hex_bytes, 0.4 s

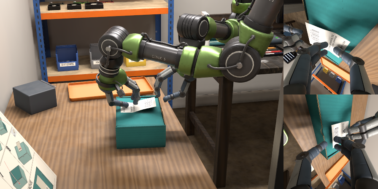R 60 484 1170, -64 77 -4, -76 -64 -5, 16, tips 0 -17 145, 12 16 146, -12 16 147. L -48 500 1158, 41 81 42, -85 51 -14, 13, tips 0 15 145, 12 -15 147, -12 -15 147. Base. Camera 596, -1 38 92, 100 2 0

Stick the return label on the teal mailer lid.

7DB7ED7B5800800800DEC8008008008008008008008008008017FB801800800800A8780080E801800800800800800800800800800
